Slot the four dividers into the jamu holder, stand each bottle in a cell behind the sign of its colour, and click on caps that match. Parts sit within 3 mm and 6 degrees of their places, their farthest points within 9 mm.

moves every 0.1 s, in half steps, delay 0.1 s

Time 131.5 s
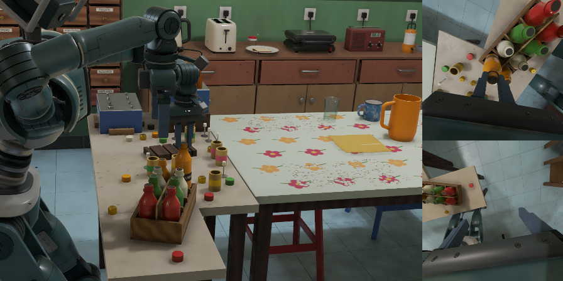C521 R476604546500600500519500402110e418566502 L486661661501600499408500461023e447603726

L500554500
L498546501
L500532500
L500518500
L500508500
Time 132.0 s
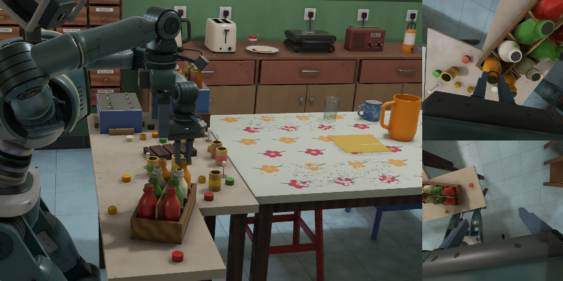C521 R476604546500600500519500402110e418566502 L486672661501600499408500461023e447609726

hold
hold
L497498499
L497496499
L498498501
L498500501
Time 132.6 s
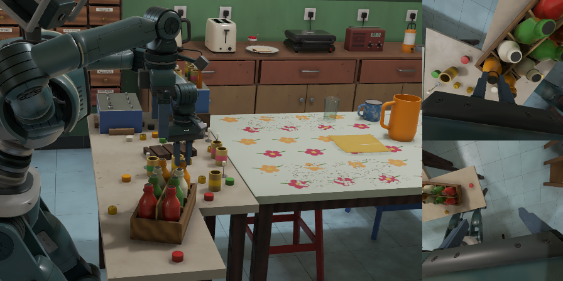C521 R476604546500600500519500402110e418566502 L485672661501600499408500461023e447609726

hold
hold
hold
L500500500500500500512
hold
hold
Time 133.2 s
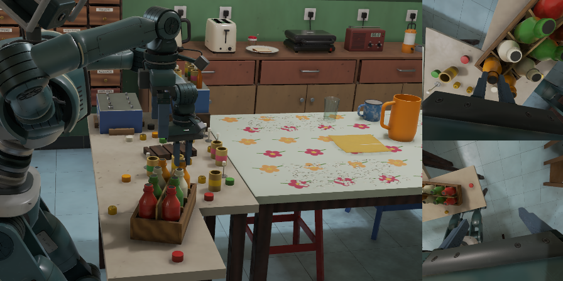C521 R476604546500600500519500402110e418566502 L485673661501600499408500461023e447609726

hold
L500494500
L500484500
L503468501500502500500
L506452504500504500500e498470505
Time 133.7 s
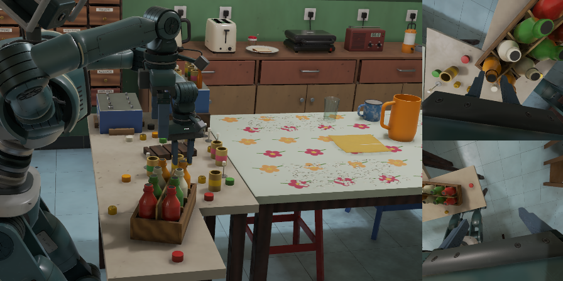C521 R476604546500600500519500402110e418566502 L485671661501600499408500461035e447608726

L513452509500510500500
L522470514500516500500
L532490521500520500500
L541502527501526502500
L547514531501532502509
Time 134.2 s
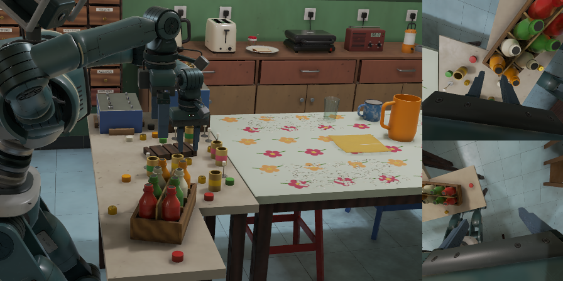C521 R476604546500600500519500402110e418566502 L490662664501600499404501472035e447603727

L549526535500536500500
L549540535500534500500
L550558532500534500500
L540578525500528500500
L526592519502520499500
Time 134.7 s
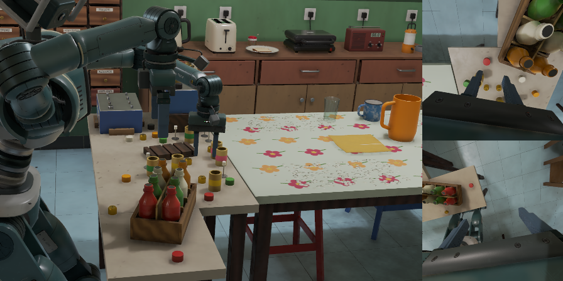C521 R476604546500600500519500402110e418566502 L504671673500600499400500503044e448608724

L514594511
L505588502499504498500
L500570500
L498546501
L500524500
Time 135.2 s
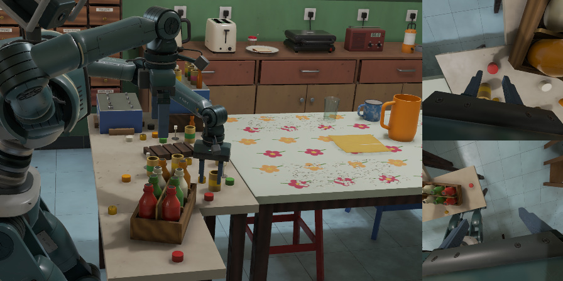C521 R476604546500600500519500402110e418566502 L508695676500600500401500513044e449621719

hold
hold
hold
hold
L499510498
L499522498
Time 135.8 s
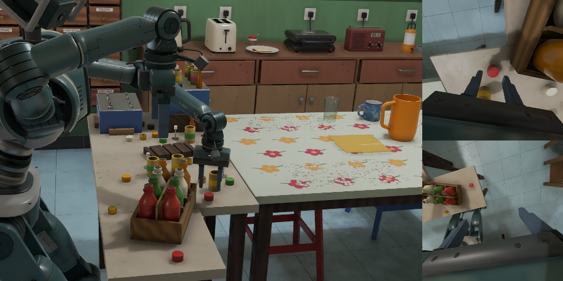C521 R476604546500600500519500402110e418566502 L508697676500600500401500513044e449621719

L499532498
L500534500
L498530501
L500522500
L499512498
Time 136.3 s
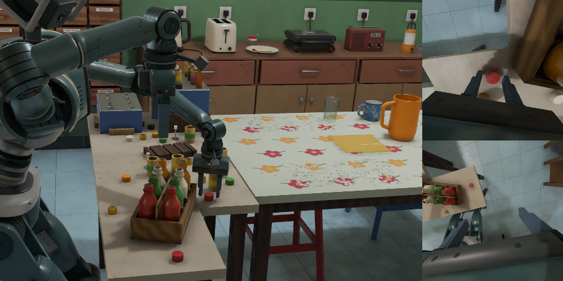C521 R476604546500600500519500402110e418566502 L508705676500600500401500512044e449626716

hold
L500500500
L501500502500500500460
L500500500500500500460
L500500500500500500461
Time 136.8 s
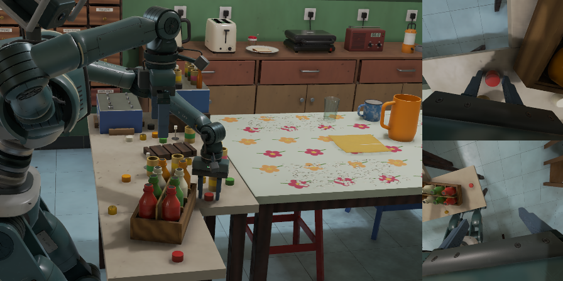C521 R476604546500600500519500402110e418566502 L508706675500600500401500513039e449626716

hold
hold
hold
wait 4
L500486500
L500468500
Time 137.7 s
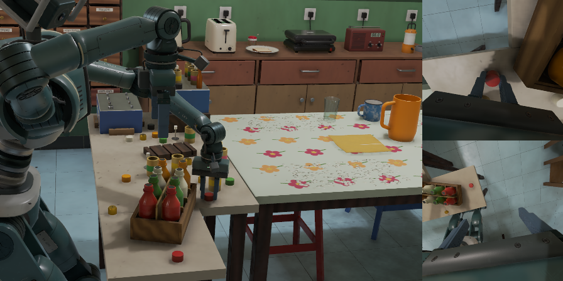C521 R476604546500600500519500402110e418566502 L508706675500600500401500513029e449626716

L502440499
L502418499
L500402500
L495396494
L487400482
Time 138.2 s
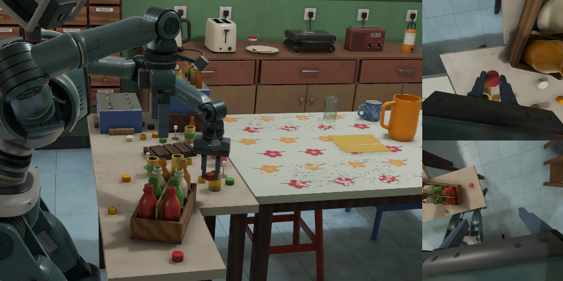C521 R476604546500600500519500402110e418566502 L507685675501600499401501513029e449617721

L475410465
L462424447e508454494
L451436432e511462486
L444450422
L440460418
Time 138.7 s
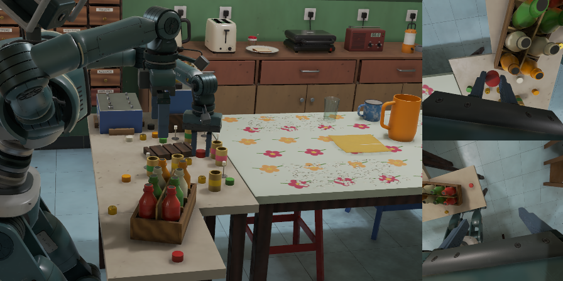C521 R476604546500600500519500402110e418566502 L497664662500600500401500513029e450605721

L436470415
L435476413
L437480412
L436484410
L435492411
